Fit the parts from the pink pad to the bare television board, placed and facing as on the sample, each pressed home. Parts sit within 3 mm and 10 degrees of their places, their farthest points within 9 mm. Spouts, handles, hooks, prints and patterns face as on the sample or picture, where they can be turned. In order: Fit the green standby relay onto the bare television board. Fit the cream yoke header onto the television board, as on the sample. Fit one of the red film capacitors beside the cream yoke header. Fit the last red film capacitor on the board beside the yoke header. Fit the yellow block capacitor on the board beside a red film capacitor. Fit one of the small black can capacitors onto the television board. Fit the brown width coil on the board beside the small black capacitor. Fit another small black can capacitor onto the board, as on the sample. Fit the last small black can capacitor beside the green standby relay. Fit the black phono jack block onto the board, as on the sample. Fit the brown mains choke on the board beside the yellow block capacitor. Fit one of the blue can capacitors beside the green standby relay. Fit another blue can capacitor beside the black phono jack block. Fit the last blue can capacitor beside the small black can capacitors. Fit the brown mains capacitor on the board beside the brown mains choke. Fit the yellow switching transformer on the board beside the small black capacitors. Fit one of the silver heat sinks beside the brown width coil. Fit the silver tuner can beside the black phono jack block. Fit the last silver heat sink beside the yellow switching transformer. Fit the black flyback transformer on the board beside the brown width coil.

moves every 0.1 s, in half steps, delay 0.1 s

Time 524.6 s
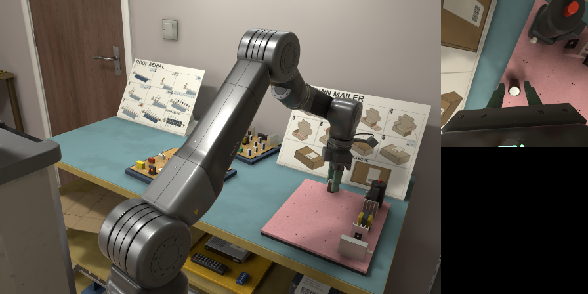C524 R590633484500600500495500400042e526528435

hold
R497498499500500500493
hold
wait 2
R500498500500500500493
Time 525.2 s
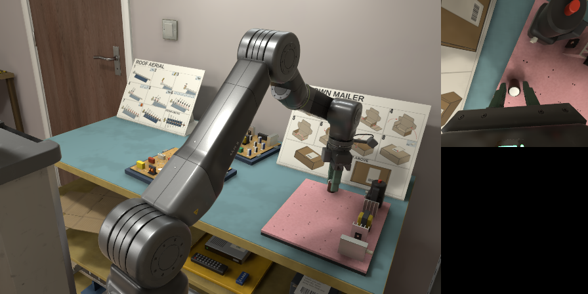C524 R590633484500600500495500400035e526528435

hold
R499498498500500500493
hold
R499498498502500499493
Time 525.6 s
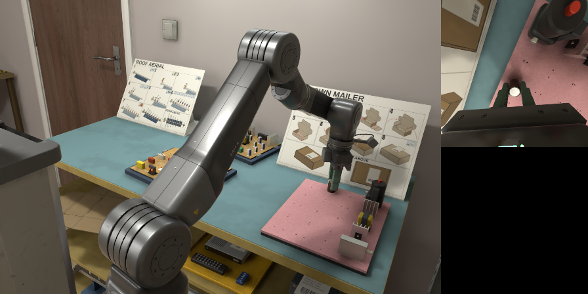C524 R590632484500600499495499400024e526528435

hold
R497498499500500500493
hold
hold
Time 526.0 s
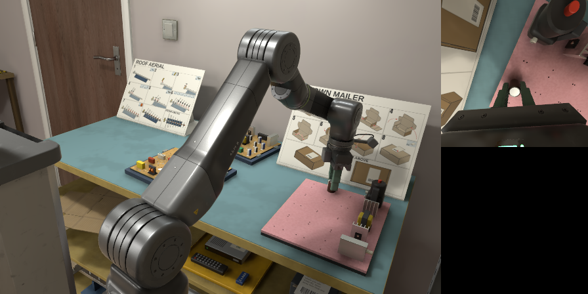C524 R590633484500600500495500400024e526528435

hold
R499498498
hold
R497498499
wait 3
R497486499
R496468500
R485442502500494500500
R468426505500488500500
